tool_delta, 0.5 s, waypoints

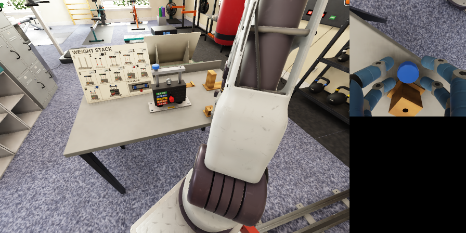R 237 504 496, 0 100 -1, -62 -1 -78, 40, tips 19 -28 147, 18 28 146, -18 28 147, -18 -28 146. Base. Head -41 46. Camera 1328, 0 72 69, 100 0 0

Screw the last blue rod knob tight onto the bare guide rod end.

R500500500500500500476t500512500i500487500m500489500r500513500 B500500500
